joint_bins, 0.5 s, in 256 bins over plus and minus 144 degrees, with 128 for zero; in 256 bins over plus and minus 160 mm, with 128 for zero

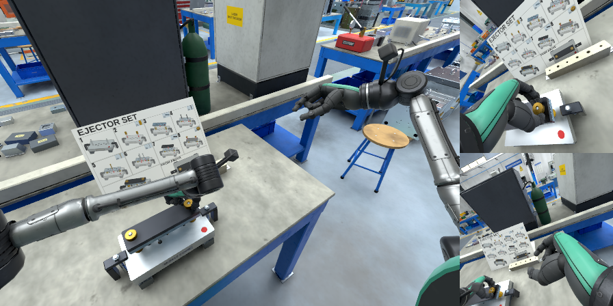R joints 21 44 13 93 88 -76 24, 517 -330 364, 6 84 -54, 100 -8 0, 16, tips 15 25 124, 15 68 125, 6 44 74, -10 40 66, -22 39 60. L joints 68 13 -89 90 33 -100 111, 471 -6 145, -1 0 -100, -81 -58 1, 21, tips 15 -27 124, 24 -63 125, 6 -63 125, -10 -41 64, -21 -39 58. Torso joints 370. Base. Head -15 39. Camera 93 -23 638, 73 -20 -65, -26 -97 1

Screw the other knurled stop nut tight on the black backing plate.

128 128 128 128 128 128 128 41 128 128 128 128 128 128 128 128 128 128 128 128 128 128 128 133 142 122 138 132 161 91 16 128 128 128 128 129 128 128 128 128 128 128 124 128 127 126 128 128 128 128 128 128
